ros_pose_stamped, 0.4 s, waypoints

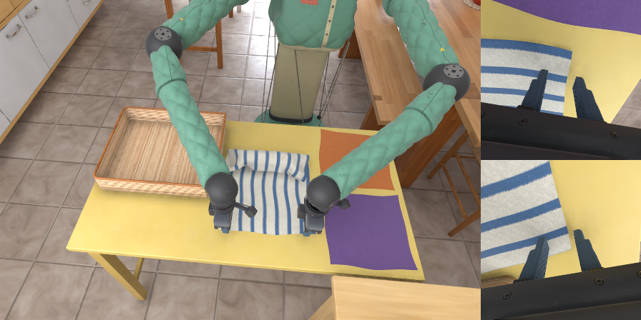R 969 -269 27, 0 3 -100, 100 0 0, 37. L 954 -15 33, 0 -3 -100, 100 0 0, 37. Base. Camera 1398 -185 943, -60 -6 -80, -11 99 1
right_pose: {position: {x: 0.9690, y: -0.2694, z: 0.0269}, orientation: {x: -0.708, y: -0.706, z: -0.011, w: 0.012}}
right_gripper: {position: 0.0365}
left_pose: {position: {x: 0.9540, y: -0.0151, z: 0.0326}, orientation: {x: 0.707, y: 0.707, z: -0.011, w: 0.012}}
left_gripper: {position: 0.0365}
base: {forward: 0.0000, left: 0.0000, turn_left: 0.000}

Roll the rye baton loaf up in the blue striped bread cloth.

right_pose: {position: {x: 0.9683, y: -0.2662, z: 0.0105}, orientation: {x: -0.709, y: -0.705, z: -0.010, w: 0.011}}
left_pose: {position: {x: 0.9525, y: -0.0143, z: 0.0116}, orientation: {x: 0.708, y: 0.706, z: -0.011, w: 0.012}}
